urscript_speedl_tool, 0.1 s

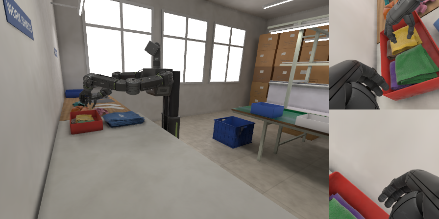R -636 323 1338, -32 93 -18, -81 -36 -46, 32, tips 12 17 105, 18 62 105, 3 62 105, -10 62 102, -23 64 92. L -556 250 1151, 4 100 -3, 79 -6 -61, 40, tips 13 -13 105, 18 -66 105, 3 -66 105, -11 -66 102, -23 -67 92. Base. Camera 514, 1 24 97, 100 -3 0

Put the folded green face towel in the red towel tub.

speedl(in_tool([-0.011, -0.099, -0.110, 0.00, 0.00, 0.00]), a=5) # right
rq_move(134) # right
set_thumb([0.000, -0.025, 0.000]) # right
set_index([0.000, 0.020, 0.002]) # right
set_middle([0.000, 0.019, 0.001]) # right
set_ring([0.000, 0.023, 0.000]) # right
set_little([0.000, 0.021, 0.000]) # right
speedl(in_tool([0.000, 0.000, 0.000, 0.00, 0.00, 0.00]), a=5) # left
rq_move(129) # left
set_thumb([0.000, 0.000, 0.000]) # left
set_index([0.000, 0.000, 0.000]) # left
set_middle([0.000, 0.000, 0.000]) # left
set_ring([0.000, 0.000, 0.000]) # left
set_little([0.000, 0.000, 0.000]) # left
set_base([0.000, 0.000, 0.00])
